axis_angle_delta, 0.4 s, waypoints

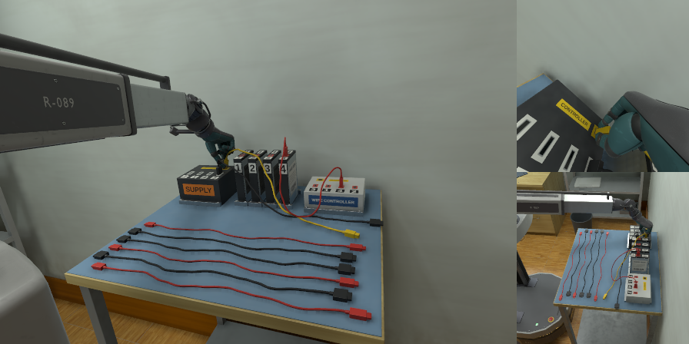R 870 133 103, 1 -18 -98, 100 -9 2, 0, tips 12 41 122, 16 61 122, 7 33 71, -8 29 64, -17 31 57. Base. Camera 1 -329 386, 88 35 -31, 34 -94 -9

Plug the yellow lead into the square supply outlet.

position: -0.1 0.1 -1.7; rotation: 0.11 -0.51 -0.86 2.3; thumb: 0.9 3.4 -2.0; index: 0.7 -3.4 -1.5; middle: 0.0 -0.1 -0.1; ring: -0.1 0.1 0.0; little: 0.1 0.0 0.0
base: 0.0 0.0 0.0
